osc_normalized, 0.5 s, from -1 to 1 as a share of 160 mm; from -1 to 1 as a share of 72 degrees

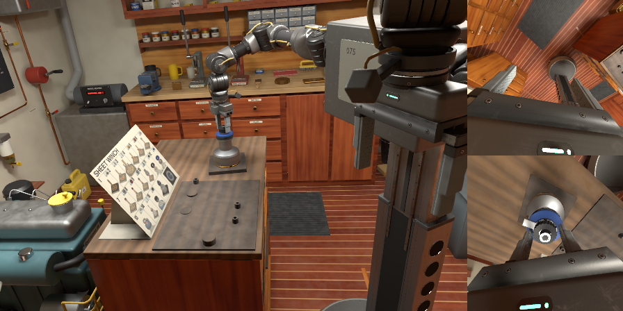R 293 -680 189, 0 0 -100, -26 96 0, 53. L 467 428 543, 0 0 -100, 0 -100 0, 110. Base. Camera 772 694 771, -31 -84 -44, -92 39 -9

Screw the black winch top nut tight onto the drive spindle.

[-0.014, -0.017, 0.209, 0.000, 0.000, 0.000, -0.69, 0.000, 0.000, 0.000, 0.000, 0.000, 0.000, -1.00, 0.000, 0.000, 0.000]
